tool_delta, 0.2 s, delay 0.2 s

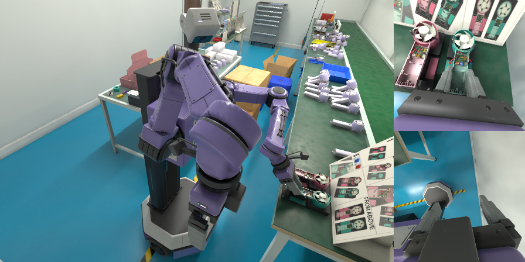R 45 377 210, 0 100 0, -50 0 -87, 94. L 440 670 511, 61 73 -30, -44 0 -90, 35. Base. Camera 720, 3 61 79, 100 -5 0

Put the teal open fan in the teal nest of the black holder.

R500500500 L500500500500500500513 B500500500
